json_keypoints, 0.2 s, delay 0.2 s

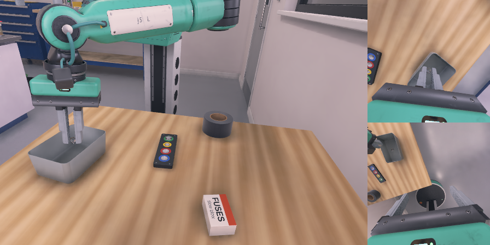R 574 -67 326, 0 0 -100, 0 -100 0, 110. L 774 160 93, 9 -2 -100, 48 -87 6, 13. Camera 1092 480 353, -85 -23 -47, -29 95 6
{"right": {"points": [574.6, -67.2, 446.1, 574.3, -2.2, 326.1, 574.3, -132.2, 326.1]}, "left": {"points": [762.8, 161.5, 212.3, 782.1, 145.2, 93.8, 766.2, 173.9, 91.9]}}

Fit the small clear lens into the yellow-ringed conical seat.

{"right": {"points": [574.1, -66.3, 446.2, 574.0, -1.4, 326.2, 574.0, -131.4, 326.3]}, "left": {"points": [663.1, 217.0, 215.3, 703.5, 217.9, 101.3, 688.6, 244.4, 100.3]}}
